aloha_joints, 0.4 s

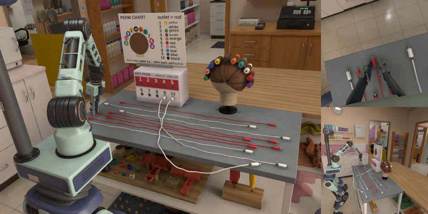R joints -25 44 4 93 18 37 -76, 505 325 23, 0 27 -96, 100 -1 0, 22. Torso joints 318. Base. Camera -585 -711 702, 79 43 -43, 45 -89 -8
[-0.438, 0.772, 0.065, 1.624, 0.323, 0.647, -1.330, 0.16, 0.318, 0.000, 0.000, 0.000]

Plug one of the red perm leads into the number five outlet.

[-0.434, 0.780, 0.071, 1.621, 0.322, 0.648, -1.338, 0.00, 0.317, 0.000, 0.000, 0.000]
